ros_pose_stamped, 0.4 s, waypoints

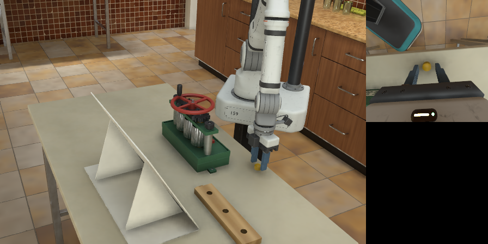R 404 96 25, -1 0 -100, 70 72 -1, 43. Base. Camera 1589 195 776, -84 -26 -47, -32 95 4
pose: {position: {x: 0.4041, y: 0.0961, z: 0.0248}, orientation: {x: -0.377, y: -0.926, z: 0.003, w: 0.003}}
gripper: {position: 0.0426}
base: {forward: 0.0000, left: 0.0000, turn_left: 0.000}

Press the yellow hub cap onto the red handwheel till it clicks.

pose: {position: {x: 0.4037, y: 0.0956, z: 0.0158}, orientation: {x: -0.377, y: -0.926, z: 0.002, w: 0.002}}
base: {forward: 0.0002, left: 0.0000, turn_left: 0.000}
